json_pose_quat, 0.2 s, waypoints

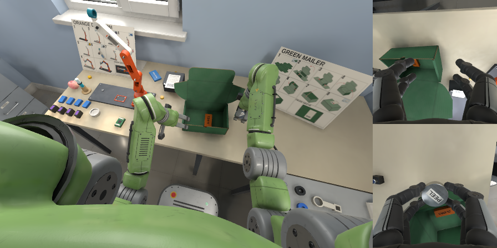R 551 -156 112, -1 -1 -100, -98 18 1, 36, tips 19 -26 147, 18 26 146, -18 26 146, -18 -26 146. L 420 140 140, 40 -21 -89, 9 98 -19, 83, tips 18 50 147, 18 -49 147, -18 -49 147, -18 49 147. Base. Camera 97 15 726, 48 12 -87, 24 -97 0
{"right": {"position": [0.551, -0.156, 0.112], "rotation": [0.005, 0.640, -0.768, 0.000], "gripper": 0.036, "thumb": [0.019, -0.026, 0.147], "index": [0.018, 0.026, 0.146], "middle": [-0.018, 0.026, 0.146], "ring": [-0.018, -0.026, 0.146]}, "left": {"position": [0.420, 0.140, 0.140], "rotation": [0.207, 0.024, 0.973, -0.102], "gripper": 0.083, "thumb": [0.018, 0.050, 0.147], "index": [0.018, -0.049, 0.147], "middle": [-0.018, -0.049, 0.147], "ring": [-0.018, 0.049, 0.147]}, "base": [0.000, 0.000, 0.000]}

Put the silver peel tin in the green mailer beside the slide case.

{"right": {"position": [0.550, -0.103, 0.113], "rotation": [0.004, 0.701, -0.713, -0.004], "gripper": 0.021, "thumb": [0.019, -0.015, 0.144], "index": [0.018, 0.013, 0.143], "middle": [-0.018, 0.013, 0.142], "ring": [-0.018, -0.015, 0.143]}, "left": {"position": [0.420, 0.141, 0.140], "thumb": [0.018, 0.049, 0.147], "index": [0.018, -0.050, 0.147]}}
